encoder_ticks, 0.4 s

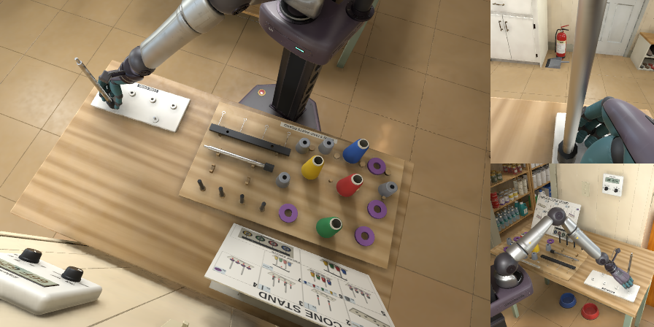R joints 0 65 -35 84 26 0 64, 656 -304 45, 50 4 -87, 7 -100 -1, 38, tips 15 20 124, 21 73 126, 4 73 125, -12 73 121, -28 75 109. Torso joints 754. Base. Camera 764 361 871, -27 -20 -94, -65 76 2
2047,2782,1648,3005,2349,2054,2772,38,15,20,124,21,73,126,4,73,125,-12,73,121,-28,75,109,754,0,0,2048

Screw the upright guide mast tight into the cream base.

2204,2723,1839,3021,2207,1972,2660,39,15,20,125,21,73,126,4,74,125,-12,74,121,-27,75,109,754,0,0,2048
